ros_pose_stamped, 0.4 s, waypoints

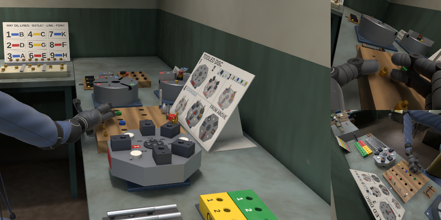R 477 -395 869, 76 65 -9, 63 -69 37, 18, tips 0 -22 159, 15 18 160, -15 19 160. Camera -166 -1609 1356, 59 74 -33, 79 -61 3
pose: {position: {x: 0.4768, y: -0.3952, z: 0.8687}, orientation: {x: -0.632, y: -0.380, z: -0.667, w: 0.111}}
gripper: {position: 0.0183}
thumb: {thumb_x: 0.0000, thumb_y: -0.0224, thumb_z: 0.1591}
index: {index_x: 0.0152, index_y: 0.0179, index_z: 0.1597}
middle: {middle_x: -0.0152, middle_y: 0.0189, middle_z: 0.1604}

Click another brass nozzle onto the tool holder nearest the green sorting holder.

pose: {position: {x: 0.4814, y: -0.4012, z: 0.8959}, orientation: {x: -0.650, y: -0.433, z: -0.616, w: 0.102}}
gripper: {position: 0.0166}
thumb: {thumb_x: 0.0000, thumb_y: -0.0213, thumb_z: 0.1588}
index: {index_x: 0.0152, index_y: 0.0187, index_z: 0.1597}
middle: {middle_x: -0.0152, middle_y: 0.0194, middle_z: 0.1604}
